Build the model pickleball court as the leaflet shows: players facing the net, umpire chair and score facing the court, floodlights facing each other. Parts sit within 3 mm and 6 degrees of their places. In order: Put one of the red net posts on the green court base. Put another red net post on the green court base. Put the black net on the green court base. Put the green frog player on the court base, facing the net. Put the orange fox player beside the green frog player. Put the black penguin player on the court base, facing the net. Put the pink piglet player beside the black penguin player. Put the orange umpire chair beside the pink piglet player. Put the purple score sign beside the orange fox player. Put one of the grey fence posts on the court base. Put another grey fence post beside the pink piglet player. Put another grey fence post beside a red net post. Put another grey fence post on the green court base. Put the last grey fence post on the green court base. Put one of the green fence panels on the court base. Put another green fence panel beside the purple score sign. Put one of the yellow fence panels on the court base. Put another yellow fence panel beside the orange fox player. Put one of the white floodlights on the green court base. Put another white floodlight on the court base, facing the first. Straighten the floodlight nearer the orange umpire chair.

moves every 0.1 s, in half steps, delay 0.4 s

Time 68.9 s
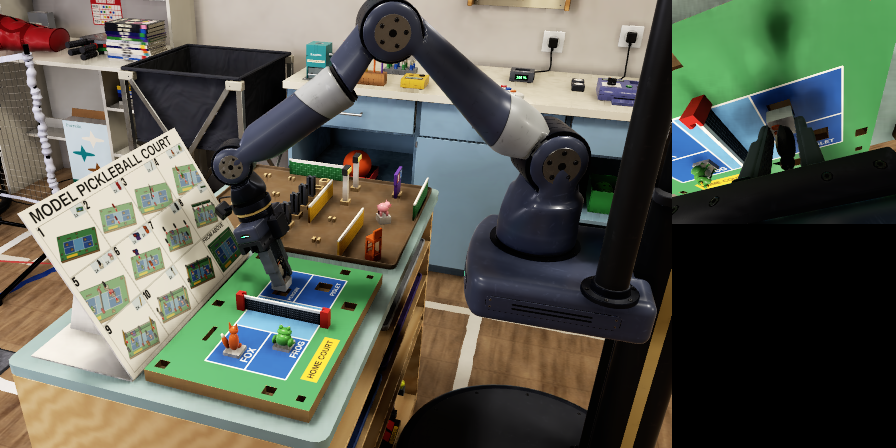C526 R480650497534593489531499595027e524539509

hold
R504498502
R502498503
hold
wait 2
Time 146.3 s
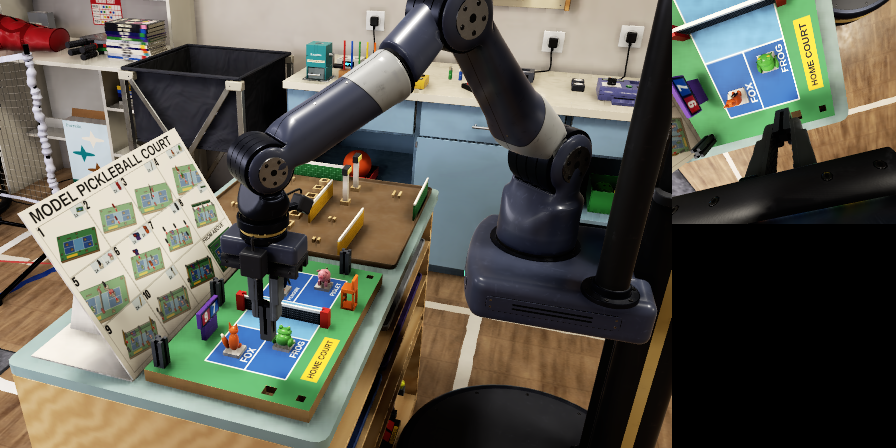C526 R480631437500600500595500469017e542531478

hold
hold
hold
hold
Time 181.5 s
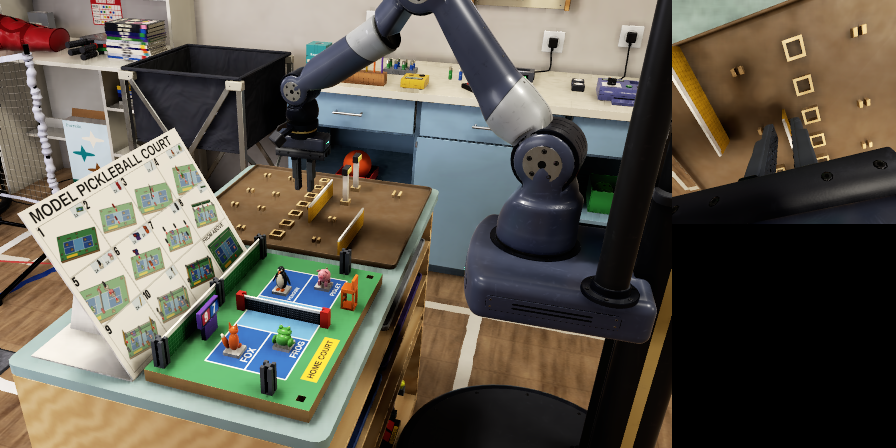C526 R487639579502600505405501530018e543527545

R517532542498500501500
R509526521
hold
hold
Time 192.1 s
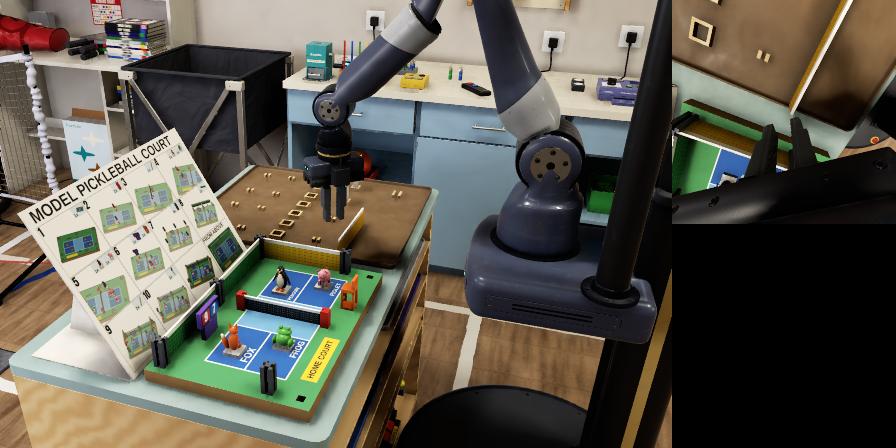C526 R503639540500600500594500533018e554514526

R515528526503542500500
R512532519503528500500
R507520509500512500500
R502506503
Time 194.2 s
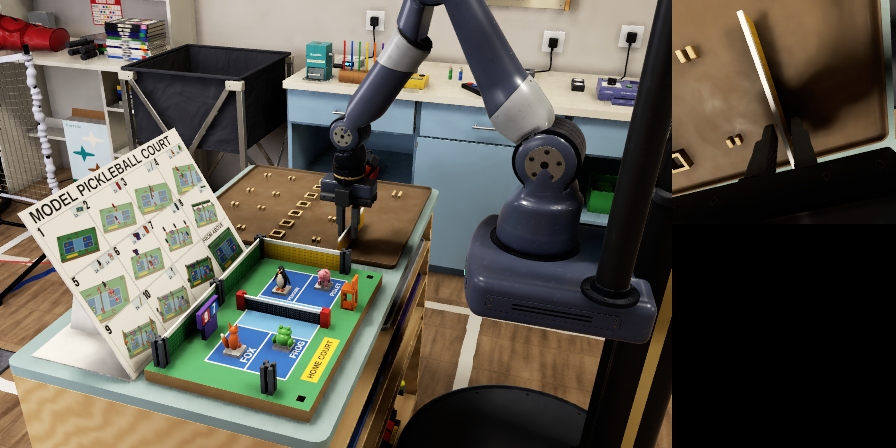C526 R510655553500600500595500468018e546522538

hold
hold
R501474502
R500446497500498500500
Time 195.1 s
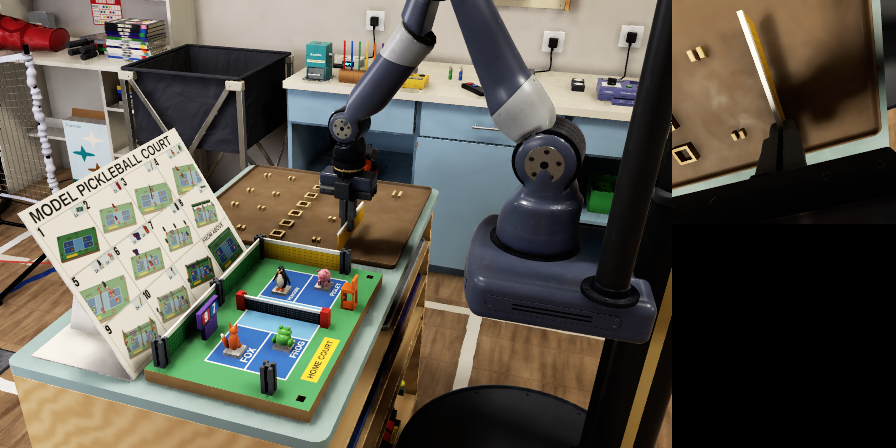C526 R510650553500600500595500468003e550518536

R465478406497466500500
R464484404497464500500
R462488405498464501500
R464490404500464500500
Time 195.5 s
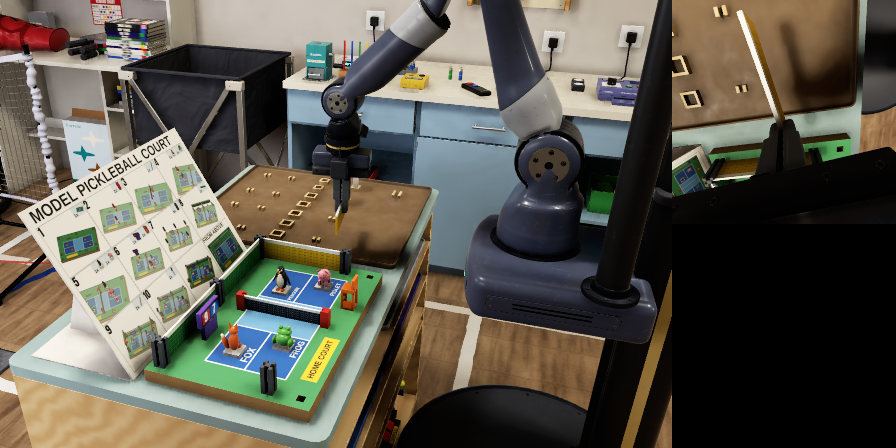C526 R505635541500600501599500488003e559512526

R462490403500464500500
R462490403498464501500
R462490403497464500500
R462490405497464500500
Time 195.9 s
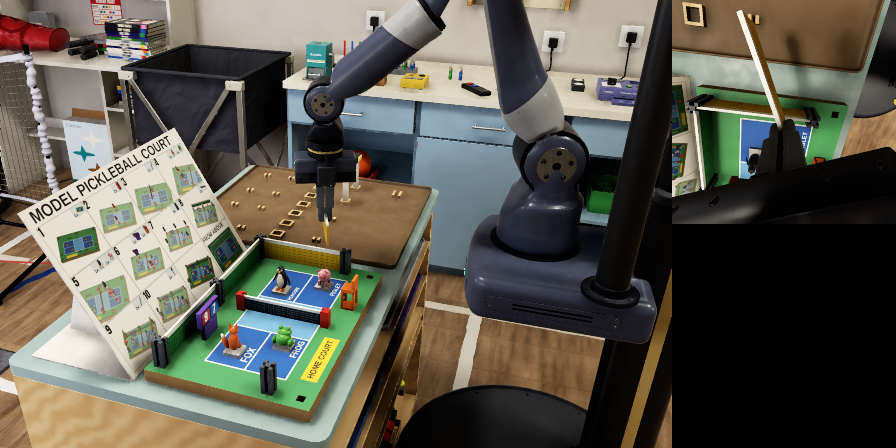C526 R497631520500600500599500514003e557512517

R463490407498466501500
R465490406500466500500
R462490403500464500500
R462490405498464501500
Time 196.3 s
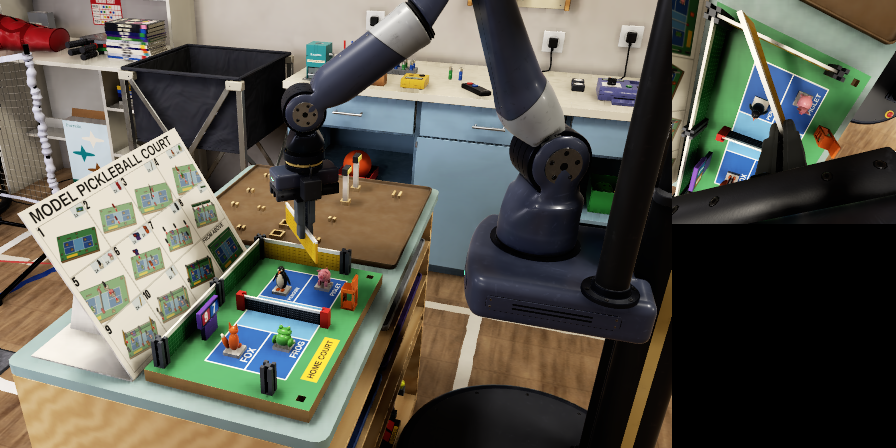C526 R489629498500600500591499541003e552514508

R462488405498464501500
R465490406498466501500
R462492403498466501500
R462500403498464501500
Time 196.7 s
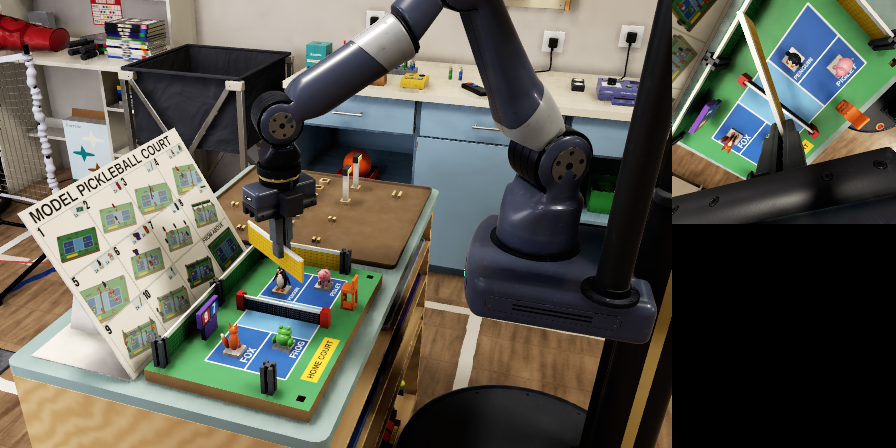C526 R481627477501600501577499563003e547519499

R465510409500464500500
R469526420500468500500
R475540438498472501500
R485544461498480501500
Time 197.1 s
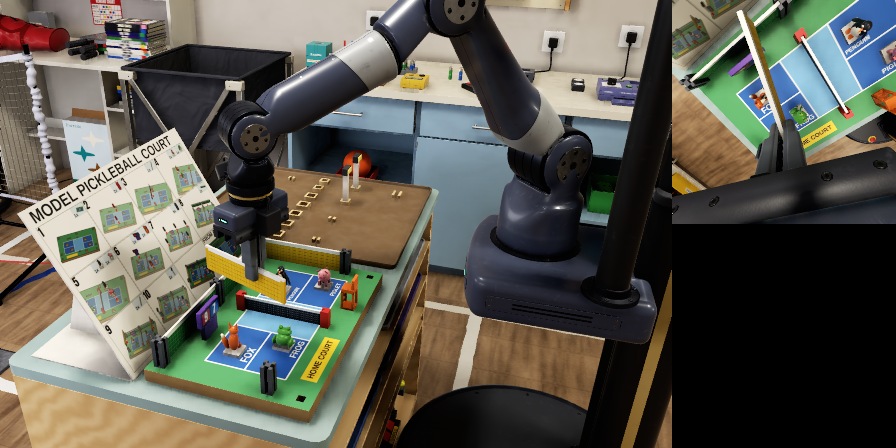C526 R472625456500600500558500582003e541527488

R495538484498490501500
R499522496
R502508499
hold
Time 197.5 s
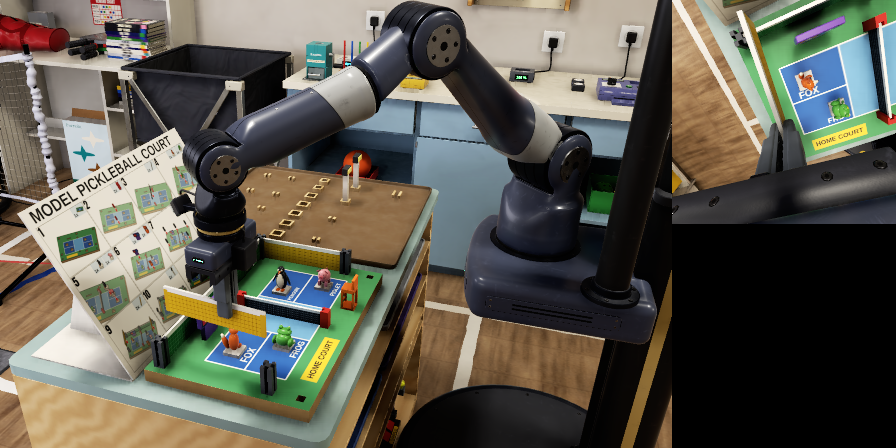C526 R465631438501600501536499593003e533540478

hold
R506500501
R507502499
R506504501
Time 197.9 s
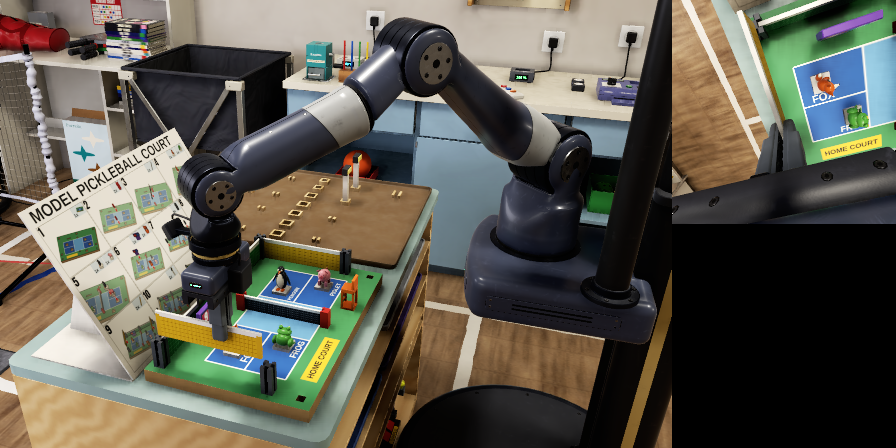C526 R464636436500600500531500595003e531544476

R503506500
R501508502
R501508502
R502510503
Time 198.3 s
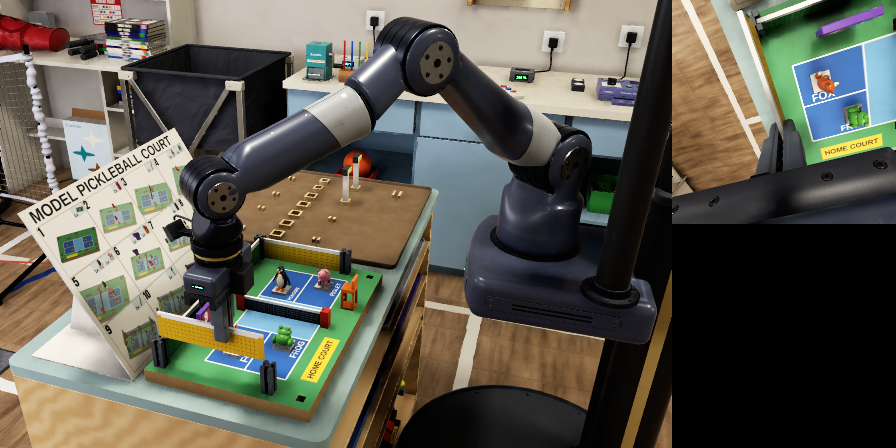C526 R465637435500600500531500595003e532544476

R501510502
R501506502
hold
hold
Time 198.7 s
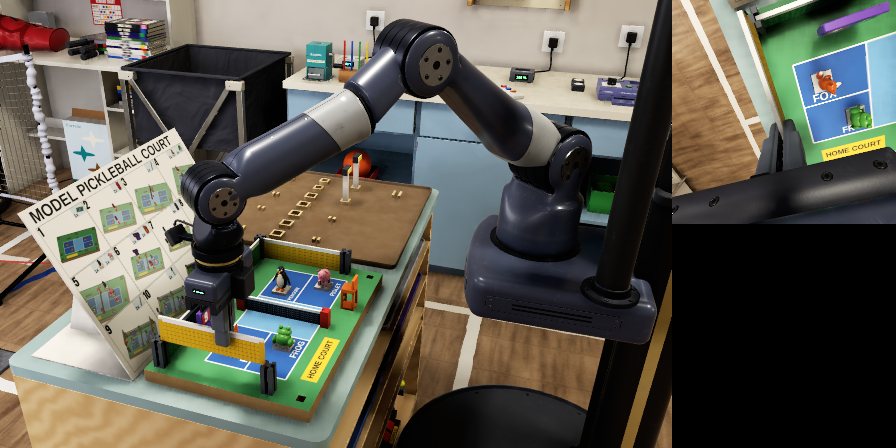C526 R465639435500600500531500595003e531544476

hold
hold
R503510500
R503524500
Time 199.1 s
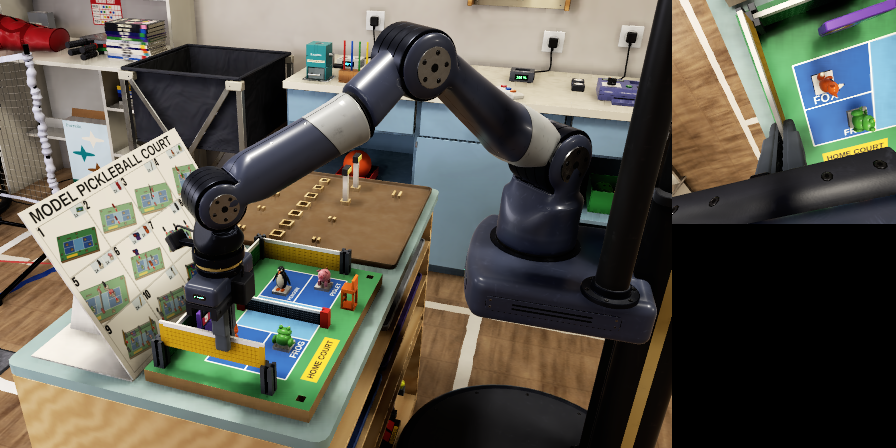C526 R465641436500600500531500595003e531545475

R503532500
R501530502
R501528502
R501526502
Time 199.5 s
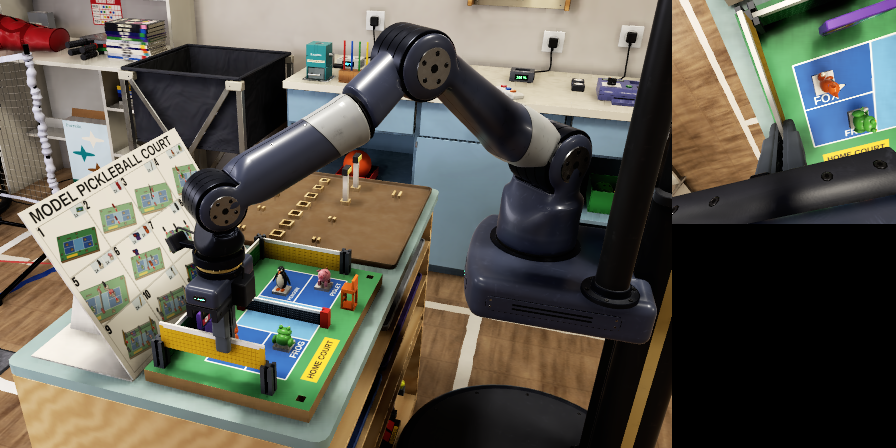C526 R465642436500600500531500595003e531545475

R503516500
hold
R501502502
hold
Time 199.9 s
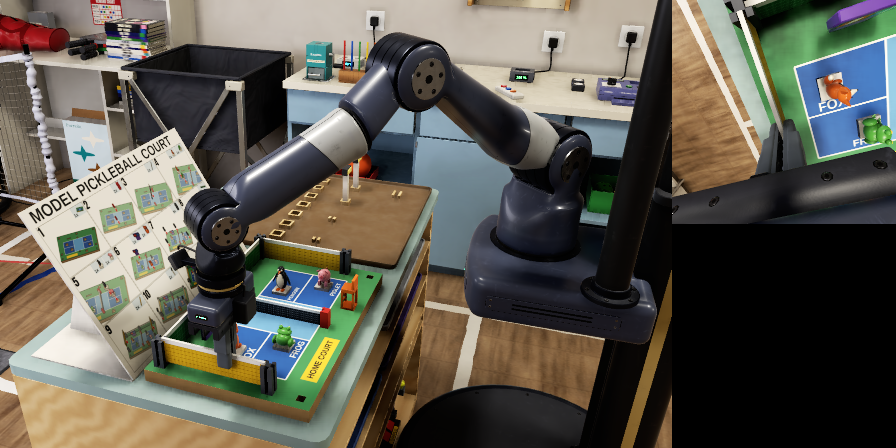C526 R465649436500600500531500595003e529549474

R501502502500500500510
hold
hold
hold
R501492502
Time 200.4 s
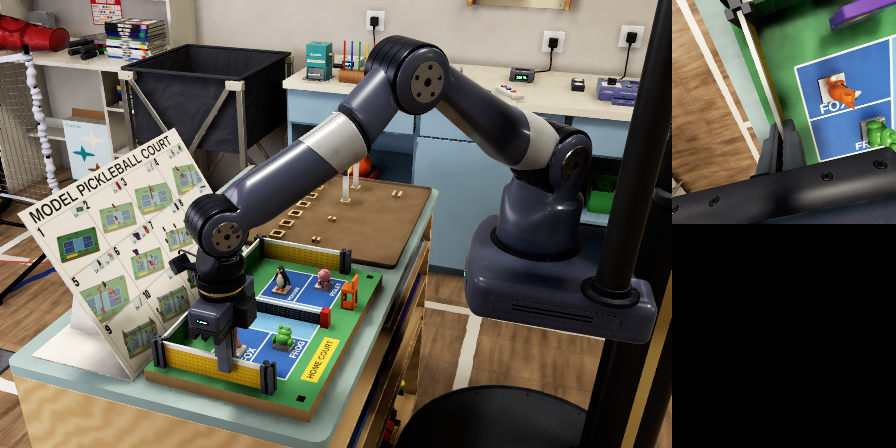C526 R465650435500600500531500595003e529550474

R501468502
R504442505
R508424524
R514426550500500500533
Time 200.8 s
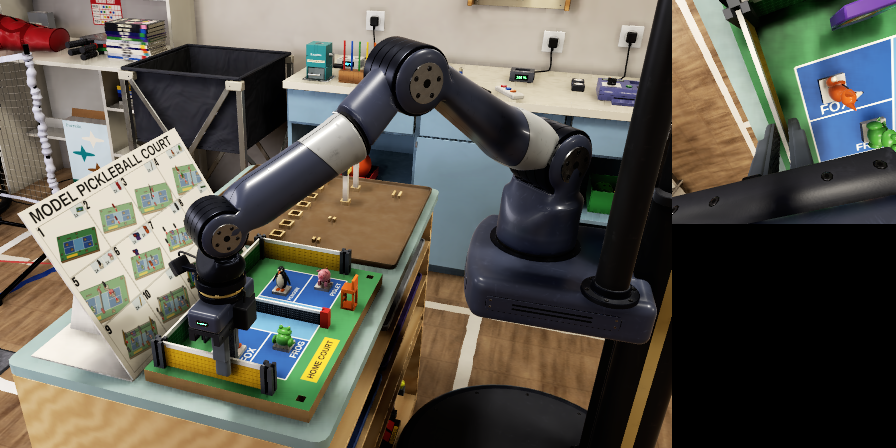C526 R465651436500600500531500595013e528550474

R523446578
R527468600
R529484606
R530488611
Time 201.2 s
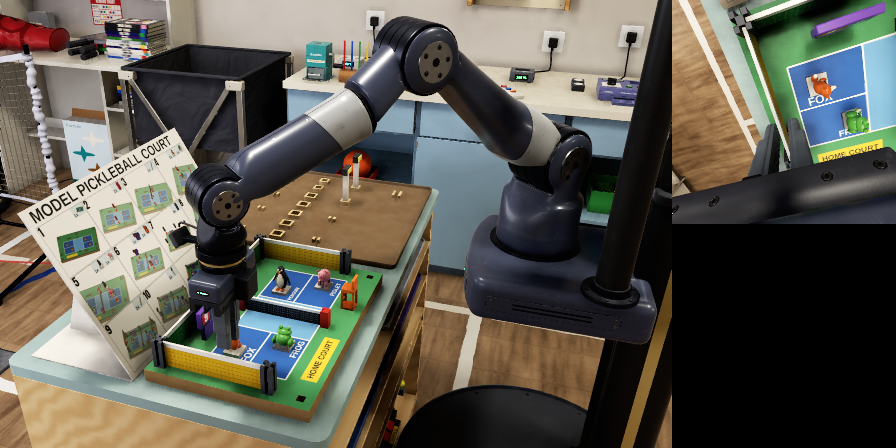C526 R466638439500600500531500595013e531543477

R531492608
R530494611
R530494611
R529494609500498500500
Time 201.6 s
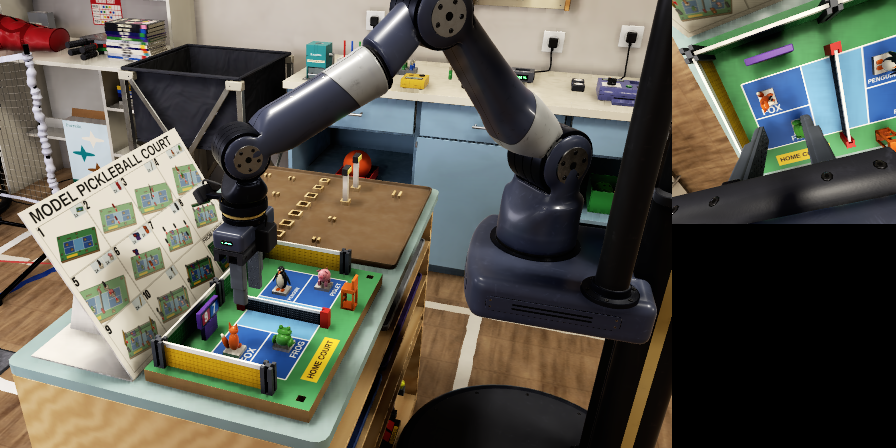C526 R472632460500600499531501595044e537530488

R529494609
R531494608502500499500
R529494609
R529494609
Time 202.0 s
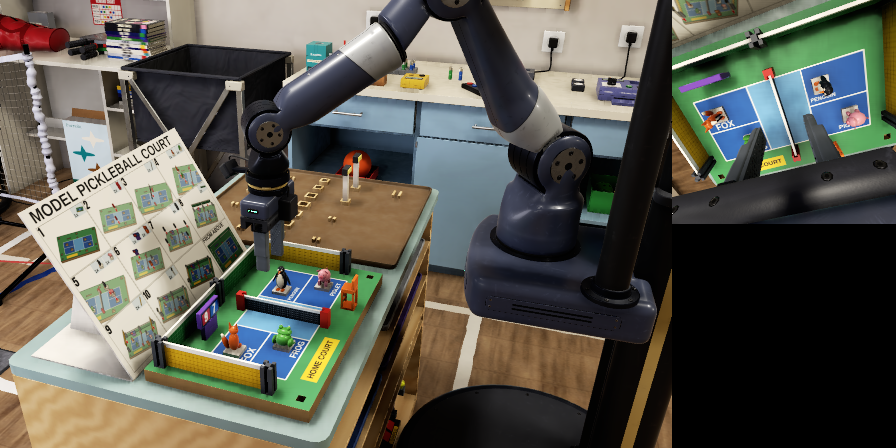C526 R478631484500600499531501595046e543522500

R530496611
R529494609
R530494611
R529494609
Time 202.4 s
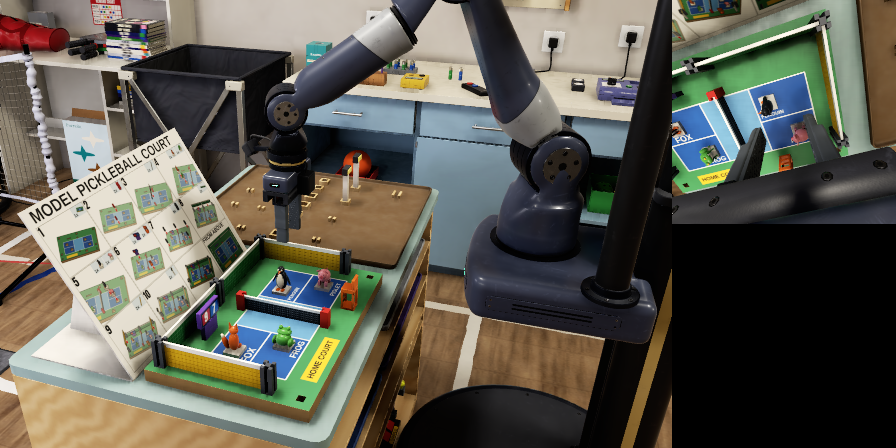C526 R484630507500600499531501595046e548517511

R529496609
R529496609
R529494606
R528494608
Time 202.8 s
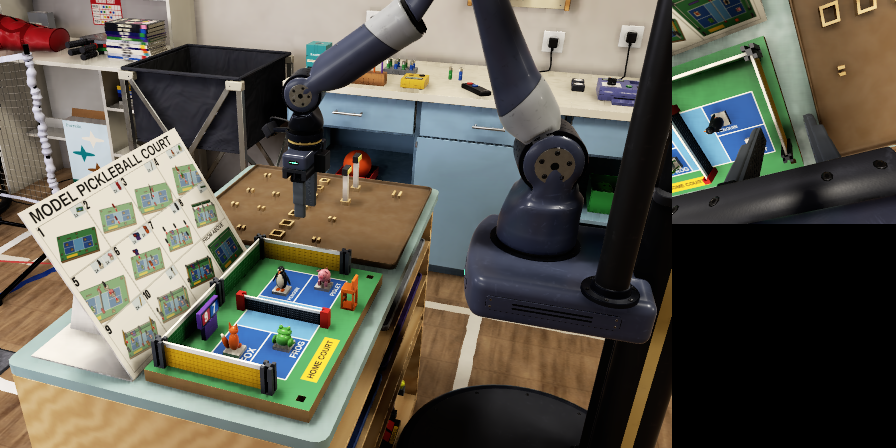C526 R490629531500600499531501595046e552514521

R528494608
R527494610
R528496608502498499500
R529496609
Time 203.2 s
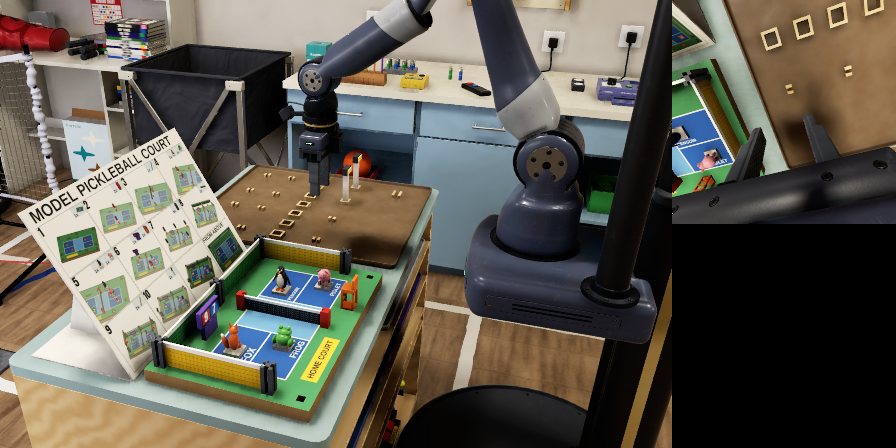C526 R495628552500600499531501595046e555514531

R528498608
R528500605
R527508600
R523516586
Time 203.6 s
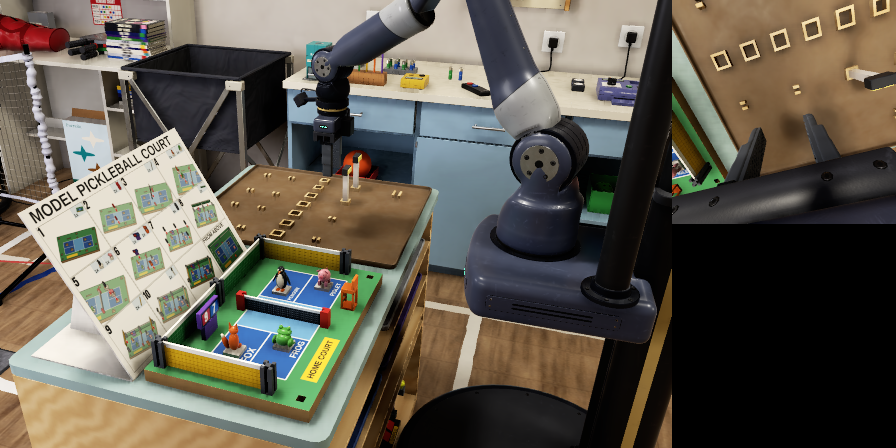C526 R502627579500600499530501595046e557516541

R516528563
R511532537
R505522516
hold
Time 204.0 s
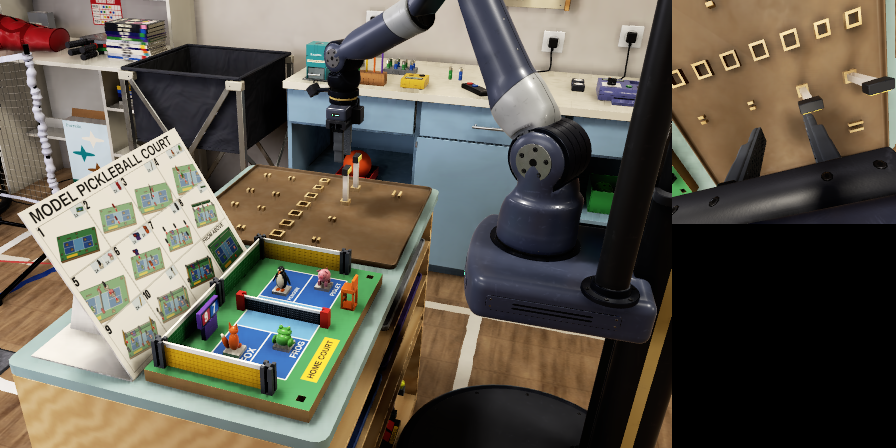C526 R507628599500600499530501595046e558520552

R502498499
hold
hold
hold
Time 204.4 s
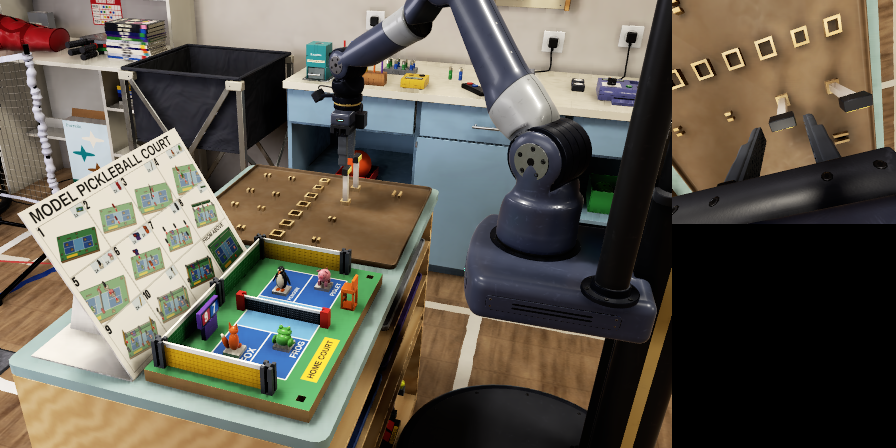C526 R509634608500600499530500595046e557525559

hold
R500498497
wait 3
R502514499
R502528496500502500500
R502534496
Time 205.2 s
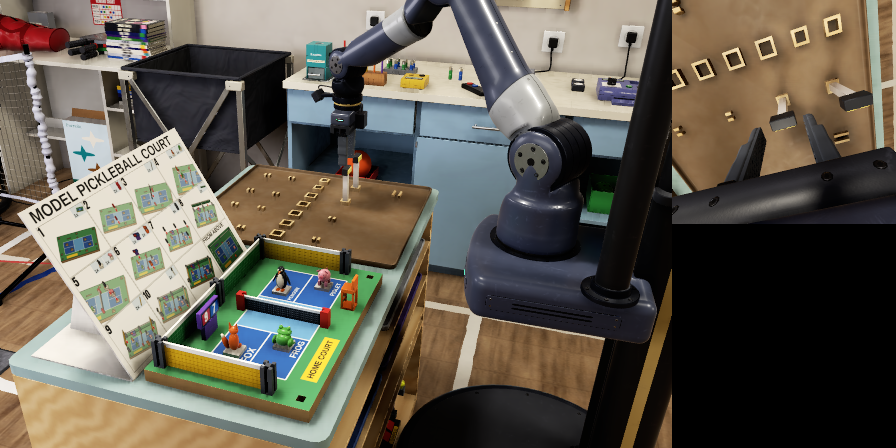C526 R509633608500600500530500595046e557525559

R502532499
R502522499
R502512499
hold
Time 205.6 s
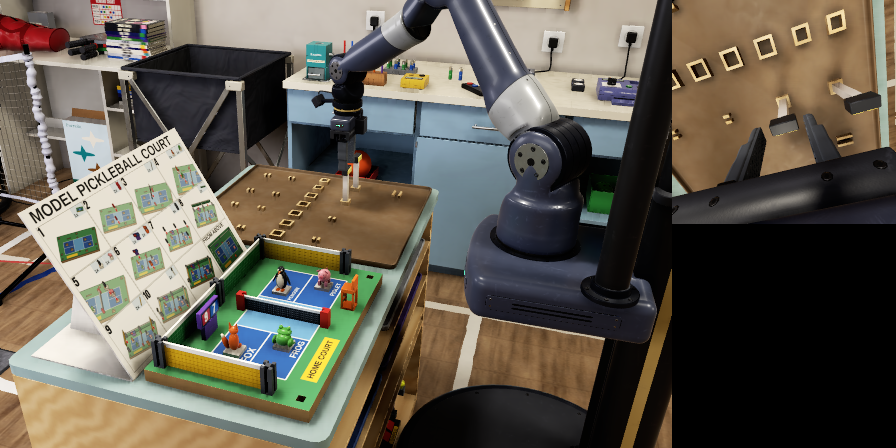C526 R509638608500600500531500595046e556526560

hold
R500500500500500500460
R500500500500500500460
R502498499500500500460
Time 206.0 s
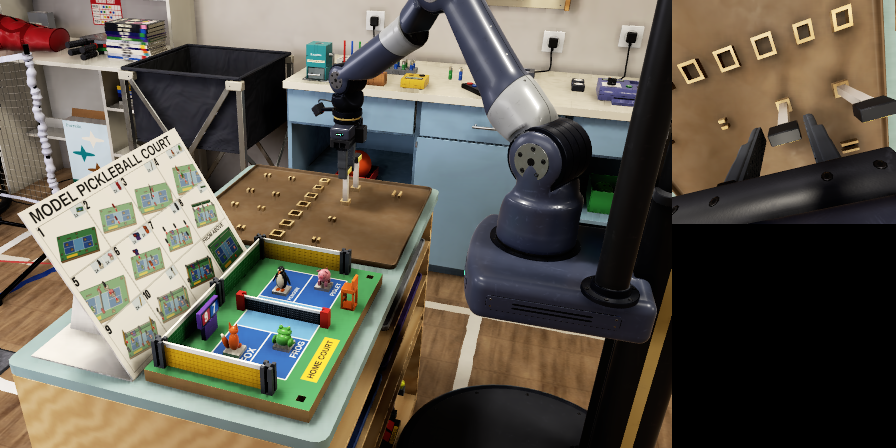C526 R509642608501600500531500595046e554528561

R502498499500500500467
hold
hold
hold
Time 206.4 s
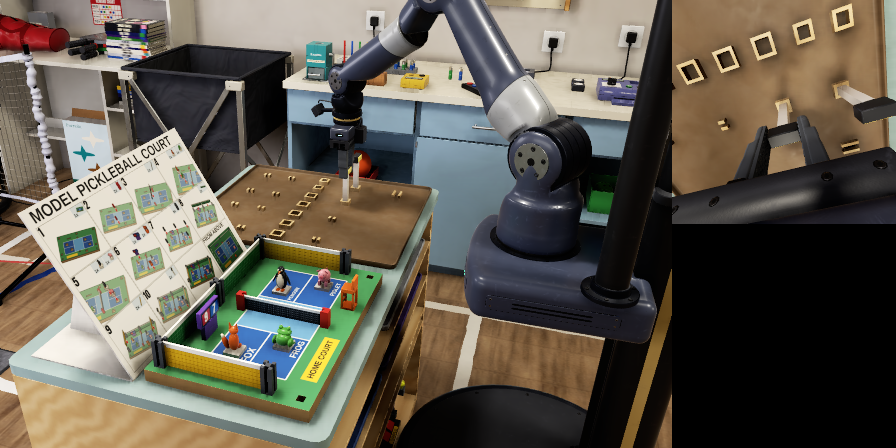C526 R509642608501600500531500595032e554528561

hold
R502472496
R503446485501504502500
R508442451501520502500
R512456420500540500500
R514470398500550500500
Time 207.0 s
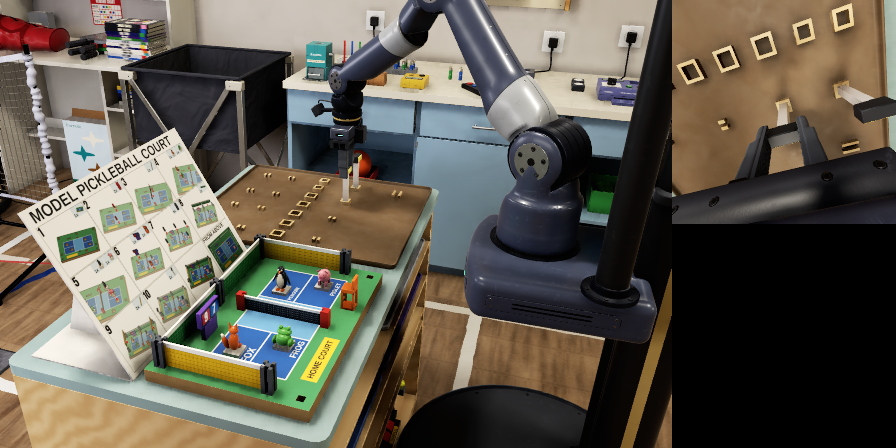C526 R509642608501600500531500595031e554528561

R515484392499552498500
R515492392497550500500
R515494392498550501500
R515496389498552501500
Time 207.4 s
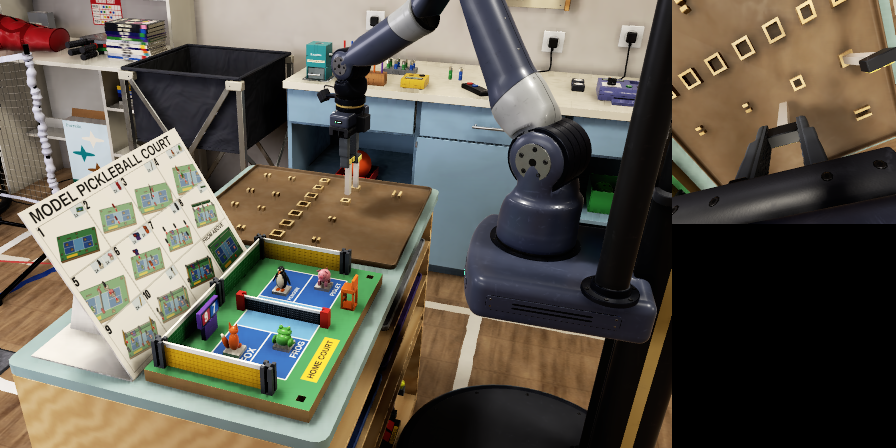C526 R511631595500600501550499587031e559520552

R514496391500552500500
R514496391500552500500
R514496391498552501500
R514496391497554500500
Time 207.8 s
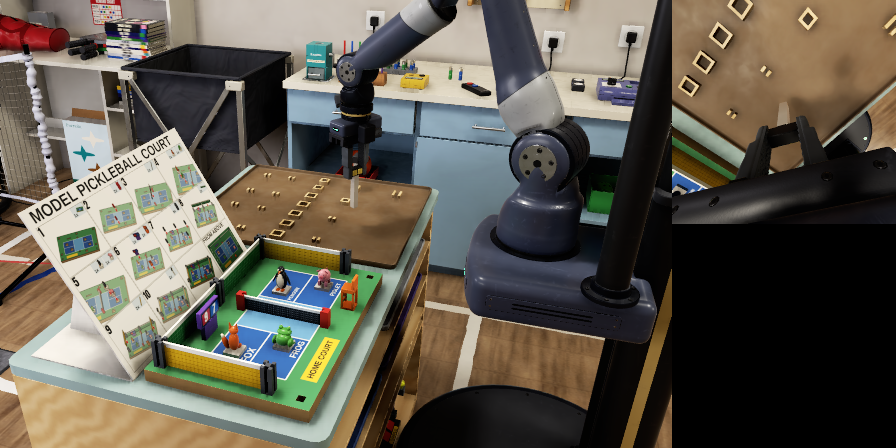C526 R514629571500600500579500562031e564512539

R514498393497552500500
R514500391498552501500
R515502392498552501500
R511510400498548501500
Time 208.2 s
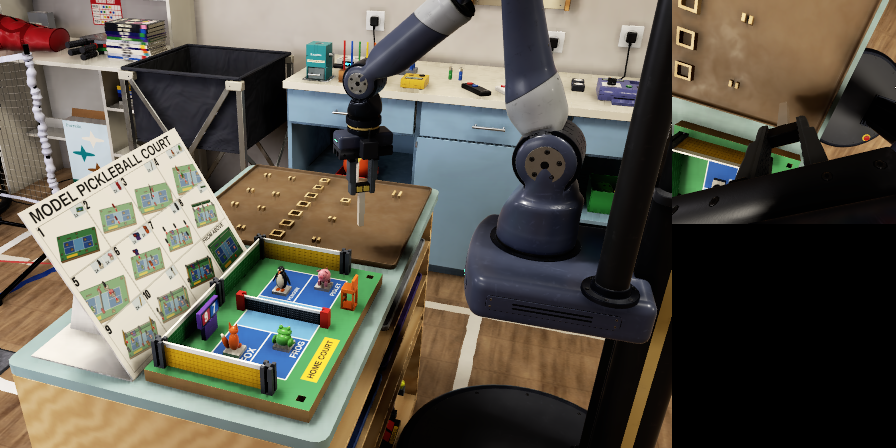C526 R517628547500600501596500527031e569507527

R508518413497542500500
R507528437497530500500
R505530464498516501500
R502522483498508501500
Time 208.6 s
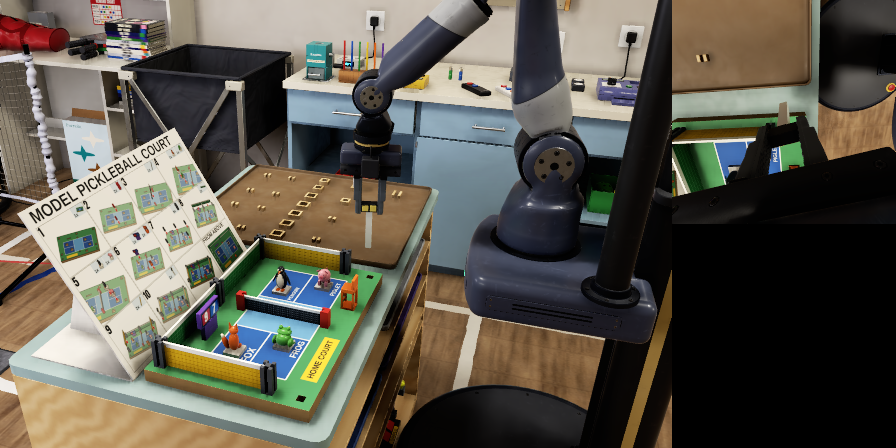C526 R520629524500600500599500488031e574505518

hold
hold
hold
hold
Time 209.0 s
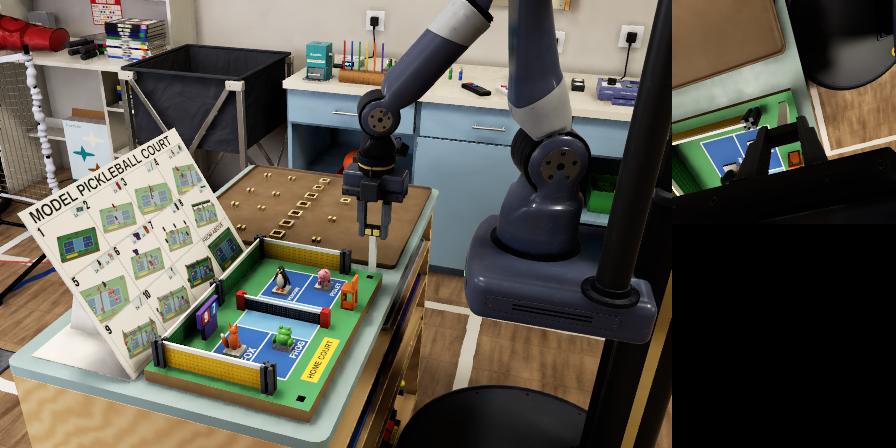C526 R521635512500600500595500469031e570506514

hold
hold
R500500503
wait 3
R498502501
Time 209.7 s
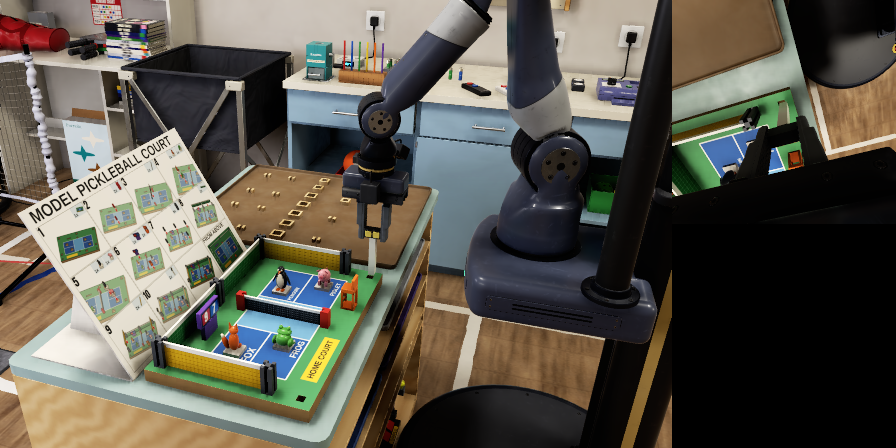C526 R521635512500600499595500469031e569507514

R495504504
R498506504498500501500
R500506503
R501508502
R501508502
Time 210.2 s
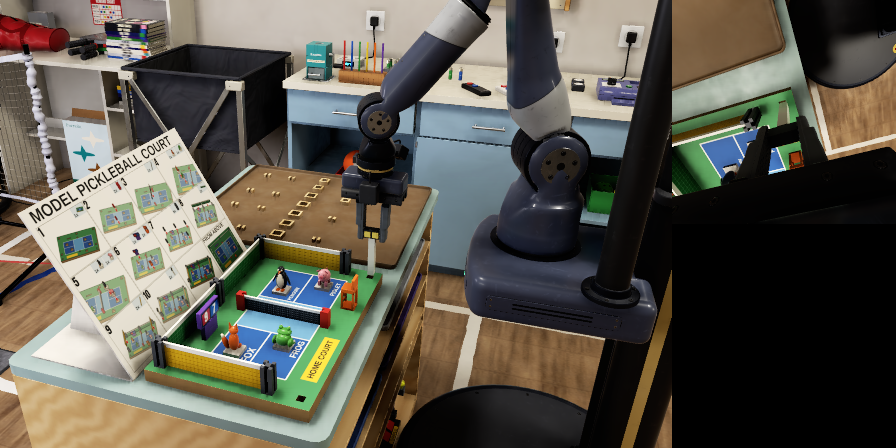C526 R521636512500600499595500469031e569507514

R501510502
R501512502
R501514502
R501512502
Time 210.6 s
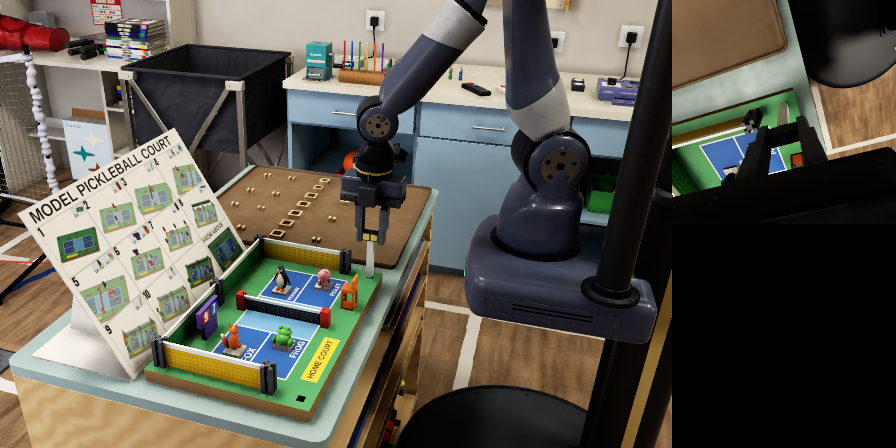C526 R520637512499600499595500469031e567507514

hold
hold
R501502502502500499510
R501502502502500499509
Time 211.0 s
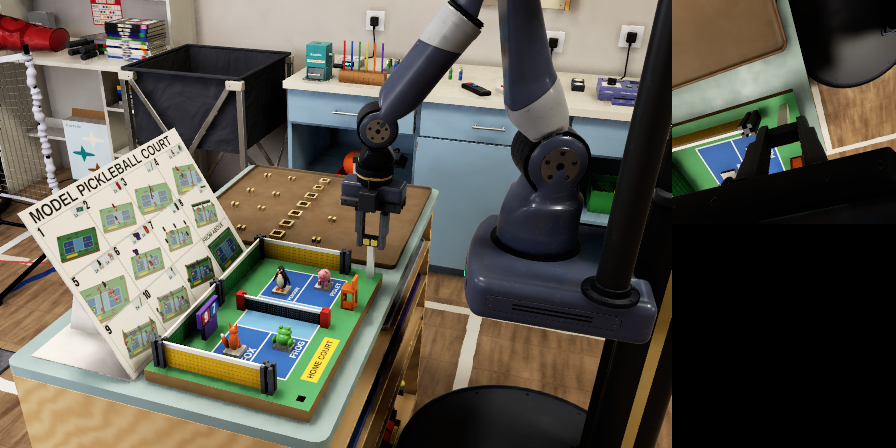C526 R520640512499600498595500469031e565508514

hold
hold
R500494500
R500472500
R501448507500500500490
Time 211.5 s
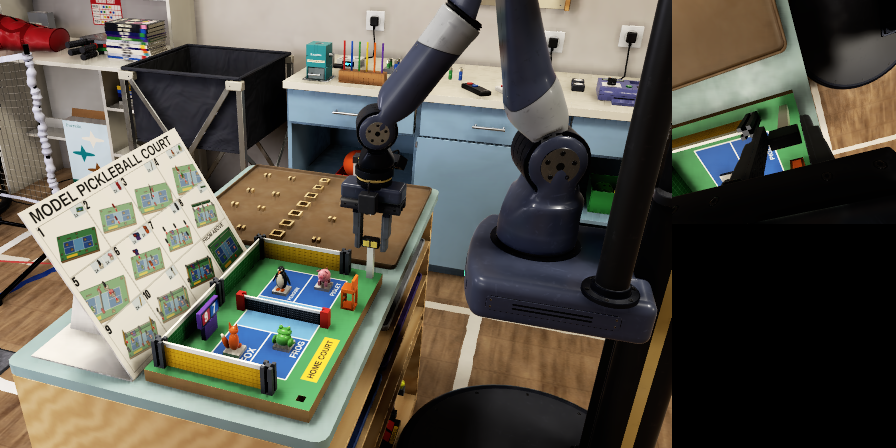C526 R521640512500600499595500469039e563509514

R501440537
R498446570
R497464594
R498482605
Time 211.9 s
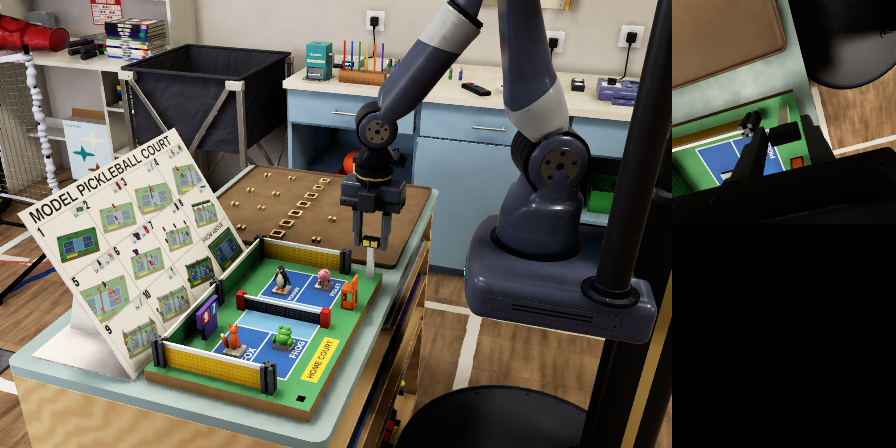C526 R520638512500600499595500469040e566508514

R498494608
R497498611
R496500612503498500500
R497500611
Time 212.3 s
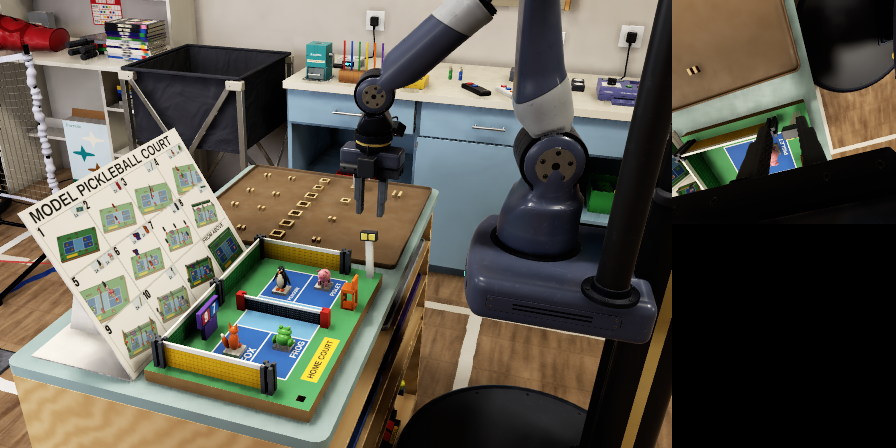C526 R520627525500600499595500469030e576505518

R498500608
R497502611
R497502611
R497502611502498499500
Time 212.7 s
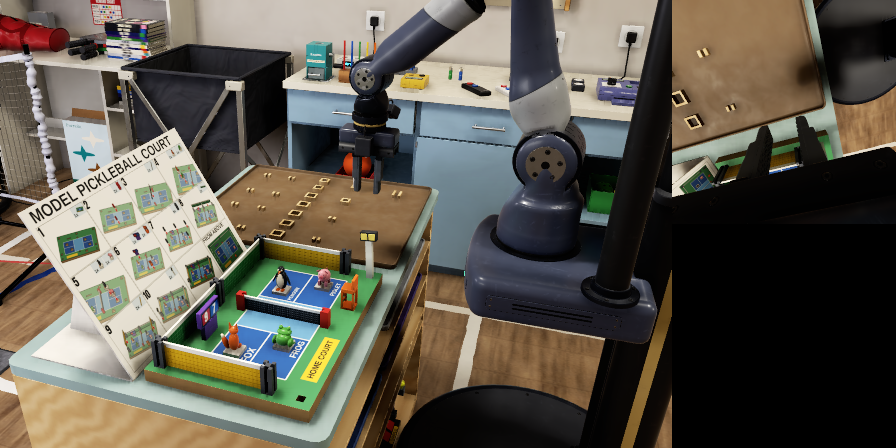C526 R519626549500600499595500469030e573506526

R496502609
R495502610
R496500609
R498500608
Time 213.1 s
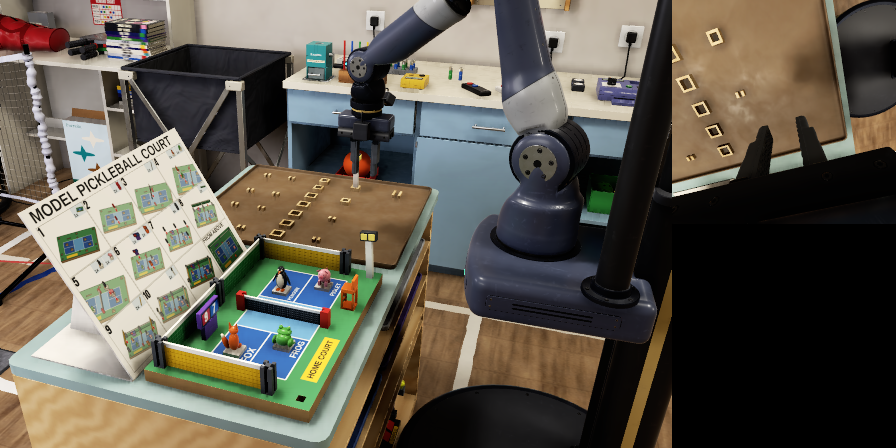C526 R518626573499600499595500469030e569510537

R498502608
R496508606
R498514598
R496520586
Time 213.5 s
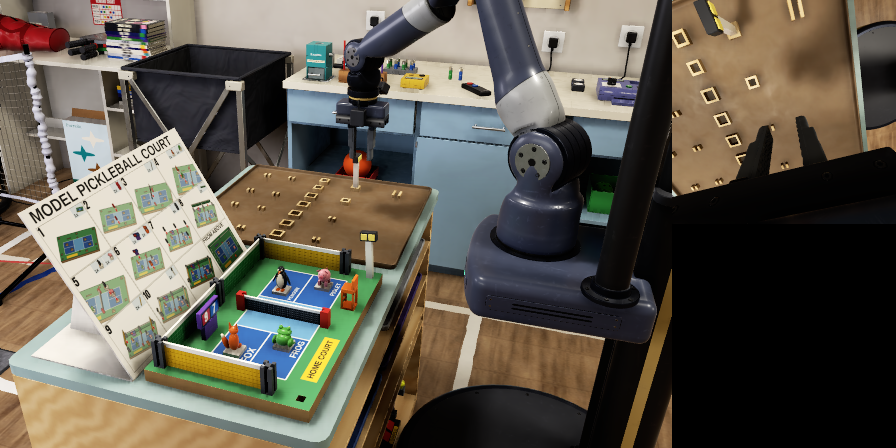C526 R517626597500600499595500470030e564516549

R498528562
R500532536
R501520514
R500506503
